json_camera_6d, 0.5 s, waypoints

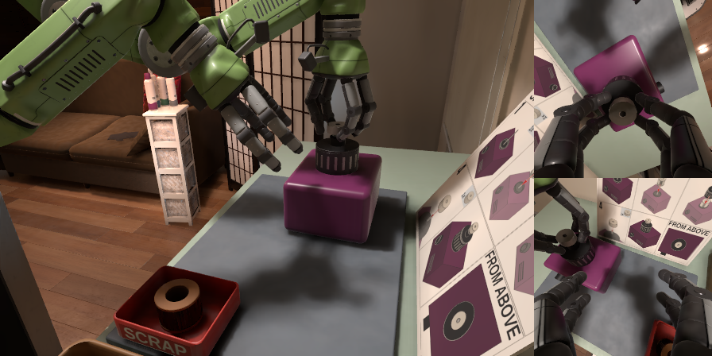R 17 -56 512, 67 66 34, 6 41 -91, 100, tips 18 -58 146, 18 58 147, -18 58 147, -18 -58 147. L 126 -89 636, 4 91 42, -62 -30 72, 32, tips 19 24 146, 18 -24 147, -18 -25 146, -18 24 147. Base. Camera 382, -4 -91 -42
{"right": {"position": [0.017, -0.056, 0.512], "rotation": [0.743, -0.625, -0.237, 0.058, 0.414, -0.908], "gripper": 0.100, "thumb": [0.018, -0.058, 0.146], "index": [0.018, 0.058, 0.147], "middle": [-0.018, 0.058, 0.147], "ring": [-0.018, -0.058, 0.147]}, "left": {"position": [0.126, -0.089, 0.636], "rotation": [-0.782, 0.290, -0.552, -0.622, -0.303, 0.722], "gripper": 0.032, "thumb": [0.019, 0.024, 0.146], "index": [0.018, -0.024, 0.147], "middle": [-0.018, -0.025, 0.146], "ring": [-0.018, 0.024, 0.147]}, "base": [0.000, 0.000, 0.000]}

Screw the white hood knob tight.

{"right": {"position": [0.017, -0.056, 0.512], "rotation": [0.743, -0.626, -0.238, 0.058, 0.415, -0.908], "gripper": 0.100, "thumb": [0.018, -0.058, 0.146], "index": [0.018, 0.058, 0.147], "middle": [-0.018, 0.058, 0.146], "ring": [-0.018, -0.057, 0.147]}, "left": {"position": [0.126, -0.089, 0.637], "rotation": [0.260, 0.392, -0.882, -0.965, 0.142, -0.221], "gripper": 0.033, "thumb": [0.019, 0.025, 0.146], "index": [0.018, -0.024, 0.147], "middle": [-0.018, -0.025, 0.147], "ring": [-0.018, 0.025, 0.147]}, "base": [0.000, 0.000, 0.000]}
